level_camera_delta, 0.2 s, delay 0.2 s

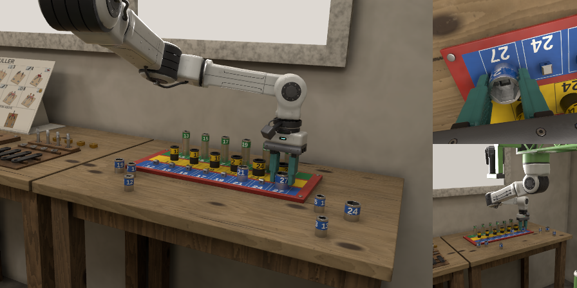R 182 331 1025, 0 100 0, -88 0 48, 36. Base. Camera 356, 1 24 97, 100 -4 0

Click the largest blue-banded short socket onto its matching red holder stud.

R500498501500500500515 B500500500
